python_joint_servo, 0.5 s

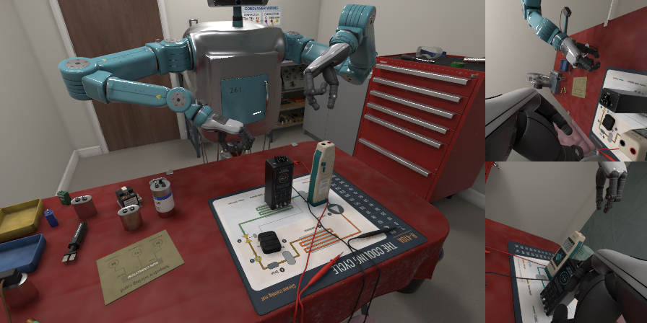R joints 91 72 -98 134 56 -29 35, 433 -152 145, 9 29 -95, 71 66 26, 12, tips 17 27 106, 18 64 108, 7 43 74. L joints 87 21 -50 90 82 -77 -55, 574 11 304, 51 -14 -85, 27 96 0, 10, tips 15 -29 125, 15 -64 125, 6 -43 74. Torso joints 236. Base. Camera 1031 -409 494, -79 35 -51, 42 91 -3
right.servo_j([1.590, 1.256, -1.713, 2.335, 0.978, -0.500, 0.609])
right.gripper.move(0.012)
right.move_thumb(0.017, 0.027, 0.106)
right.move_index(0.018, 0.064, 0.108)
right.move_middle(0.007, 0.043, 0.074)
left.servo_j([1.512, 0.360, -0.874, 1.579, 1.426, -1.346, -0.958])
left.gripper.move(0.010)
left.move_thumb(0.015, -0.029, 0.125)
left.move_index(0.015, -0.064, 0.125)
left.move_middle(0.006, -0.043, 0.074)
torso.move(0.236)
base.move(0.000, 0.000, 0.000)

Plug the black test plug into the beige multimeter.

right.servo_j([1.607, 1.090, -1.784, 2.399, 0.810, -0.607, 0.491])
right.gripper.move(0.008)
right.move_thumb(0.017, 0.030, 0.107)
right.move_index(0.017, 0.064, 0.108)
right.move_middle(0.006, 0.043, 0.074)
left.servo_j([1.513, 0.360, -0.873, 1.580, 1.427, -1.347, -0.957])
left.move_thumb(0.015, -0.029, 0.124)
left.move_index(0.015, -0.065, 0.125)
left.move_middle(0.006, -0.044, 0.074)
